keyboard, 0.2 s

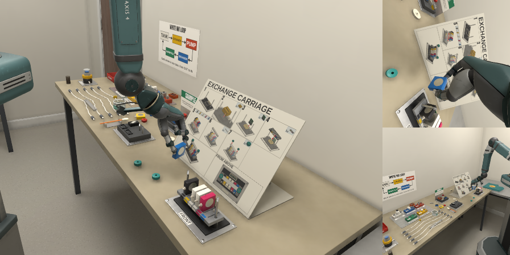R -6 405 749, 36 89 -29, 62 1 78, 22, tips 16 21 124, 15 71 125, 6 44 65. Base. Camera 541, 3 42 91, 100 -7 0

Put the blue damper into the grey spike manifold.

> d26 r12 s44 e6 l1 x15
